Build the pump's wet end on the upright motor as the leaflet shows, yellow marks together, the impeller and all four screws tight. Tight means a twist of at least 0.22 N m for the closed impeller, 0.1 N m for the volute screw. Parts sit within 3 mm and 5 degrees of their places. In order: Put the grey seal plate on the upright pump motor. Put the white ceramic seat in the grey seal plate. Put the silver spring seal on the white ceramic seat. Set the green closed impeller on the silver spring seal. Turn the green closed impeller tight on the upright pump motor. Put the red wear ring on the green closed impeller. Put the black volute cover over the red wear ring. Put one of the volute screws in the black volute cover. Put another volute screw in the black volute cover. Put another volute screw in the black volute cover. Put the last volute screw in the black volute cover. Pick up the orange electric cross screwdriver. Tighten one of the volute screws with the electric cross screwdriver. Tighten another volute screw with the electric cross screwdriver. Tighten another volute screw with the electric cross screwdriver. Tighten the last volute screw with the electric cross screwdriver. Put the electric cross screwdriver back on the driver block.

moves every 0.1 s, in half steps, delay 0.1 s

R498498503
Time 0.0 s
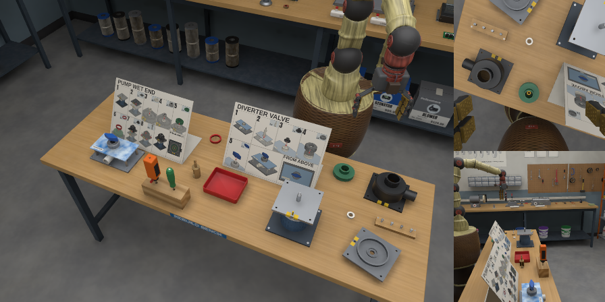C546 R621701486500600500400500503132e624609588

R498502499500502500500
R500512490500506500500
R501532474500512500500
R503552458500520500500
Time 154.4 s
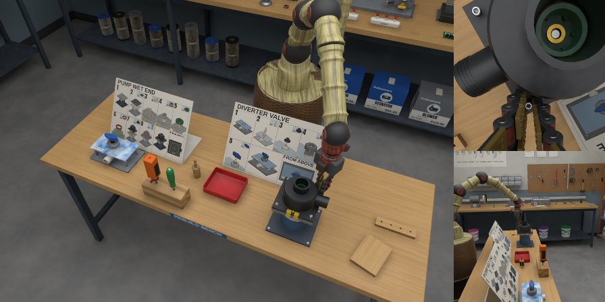C546 R583769464500600500435500576009e577640551

R498496503
hold
hold
hold
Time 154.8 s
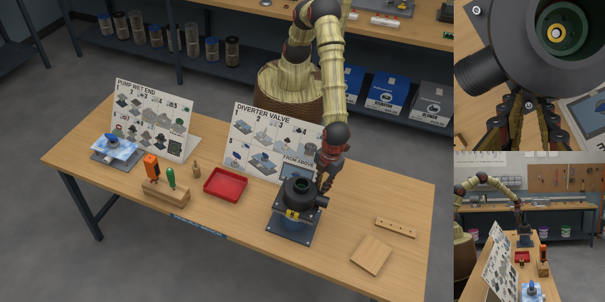C546 R583769464500600500435500576017e577640551

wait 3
R498496503
hold
hold
R498484503
R499468502
R499440502
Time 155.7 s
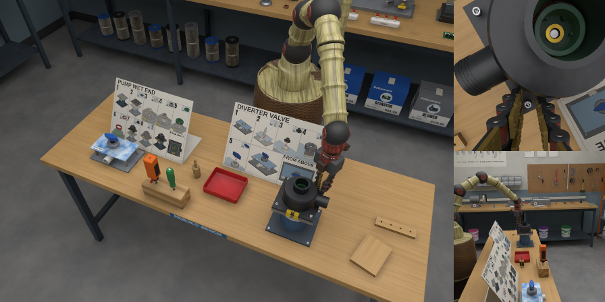C546 R582767464500600500435500576017e577640552

R497418505
R484402506500502500500
R468400507500506500540
R439420510500512500540
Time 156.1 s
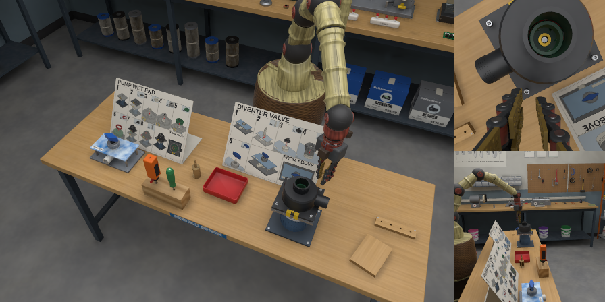C546 R581750465500600499436500577017e576633558

R412448516502518501540
R396474519503520500540
R390490520502522501540
R387498521500522500540
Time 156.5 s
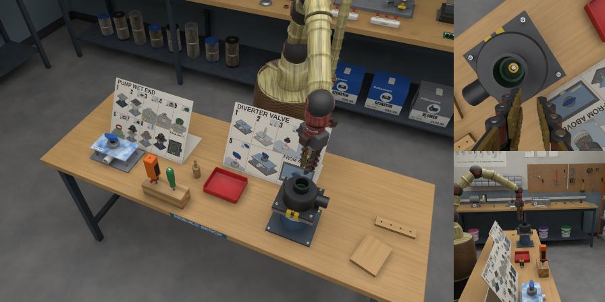C546 R563741467500600500446500584022e570629563

R389498522500522500500
R388496523500522500500
R389496522500522503500
R389496522500522503500
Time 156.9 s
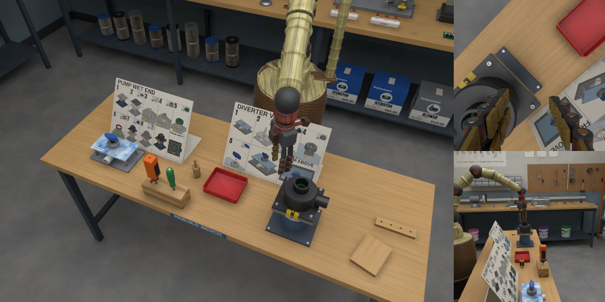C546 R539741471501600500461501592056e561628565

R389498522500522503500
R389498522499522502500
R390496520499522502500
R390496520502522501500
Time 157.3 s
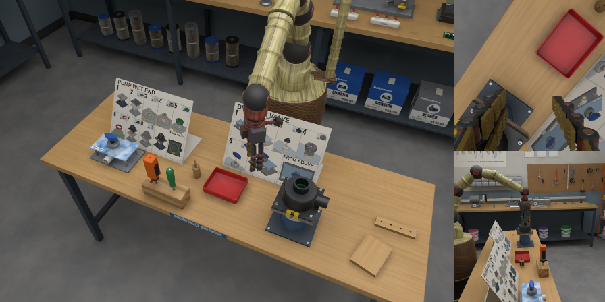C546 R516741475500600500476501597059e552630566

R390496520502522501500
R392498521500522503500
R392496521499522502500
R393496522499522502500
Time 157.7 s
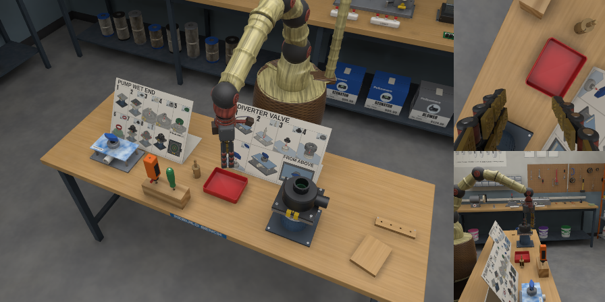C546 R489741479501600500494500600059e538634565

R392496521500522503500
R392496521500522503500
R393496520500522503500
R395496521499522502500
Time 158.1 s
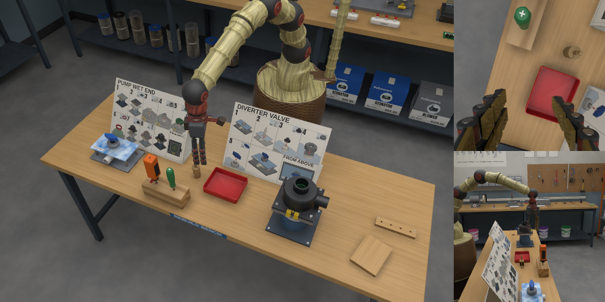C546 R469741483501600500508500600059e530638564

R393496522499522502500
R393496522499522502500
R392494521500522503500
R393496520500522503500
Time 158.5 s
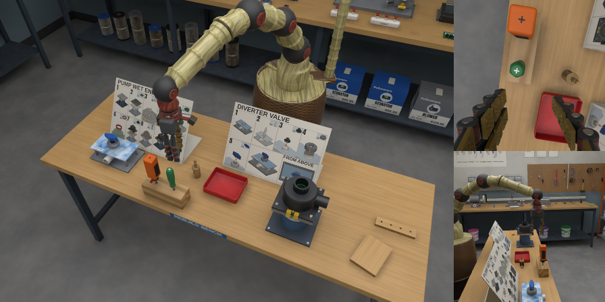C546 R446741487501600500524500597059e517646563

R395498521499522502500
R405504521499520502500
R421512518500516503500
R453520511500510503500
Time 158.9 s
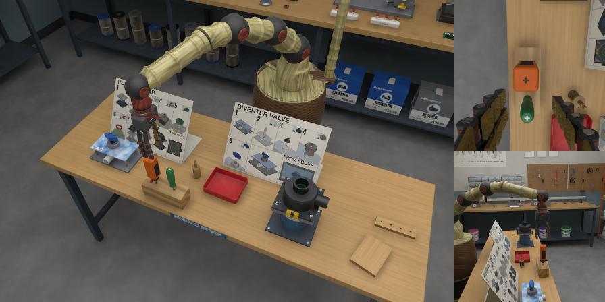C546 R422742491501600500540499592059e500663561

R485522504
R502510501
R506500502
hold
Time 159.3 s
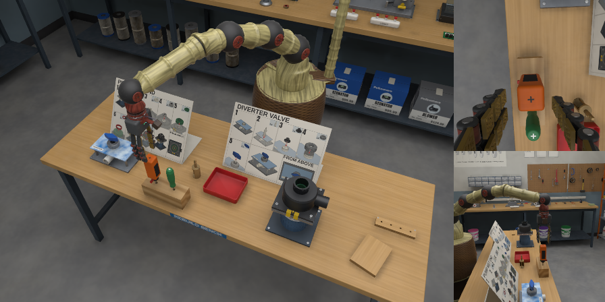C546 R419745491500600500542500591059e499665560

R502498504
hold
hold
R506496502
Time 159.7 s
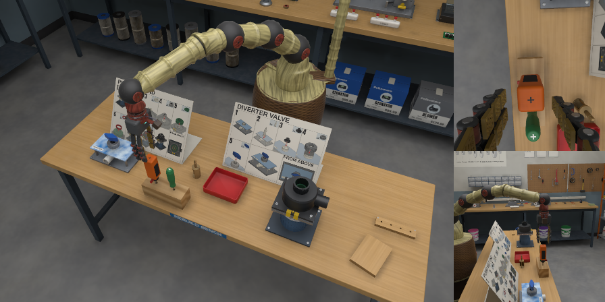C546 R419746491500600500541500591059e499666560

R508494503
R508494503
hold
hold
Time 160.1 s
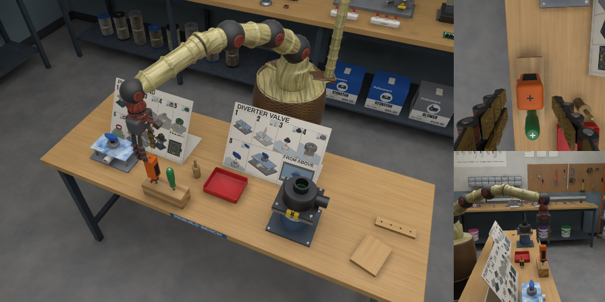C546 R420745491500600500541500591059e499665560

hold
R502506504
R505520503500500497500
R505540503
R505554503
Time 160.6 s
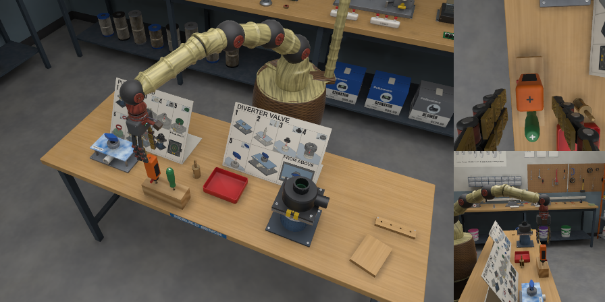C546 R420748491501600500541499591059e499666560

R505562503
R505562503
R505562503
R505558503500500500470
